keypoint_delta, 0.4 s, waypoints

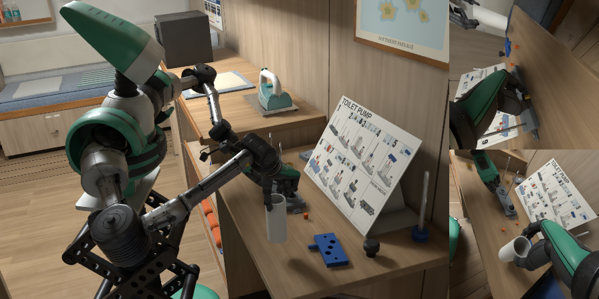R 74 583 916, -4 100 3, 58 0 81, 46, tips 16 15 124, 24 76 125, 6 75 125, -10 42 56, -22 42 51. L 48 716 1247, 51 84 16, -29 0 96, 4, tips 15 -33 124, 16 -59 125, 6 -44 65, -10 -42 58, -22 -41 53. Base. Camera 1550, -4 42 91, 100 10 0

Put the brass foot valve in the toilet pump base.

R500500500509500513492500488t500521496i499488498m500491498r500499501l500500500 L534480462414530489423531504t500495498i501505498m500500500r500500500l501501500 B500500500
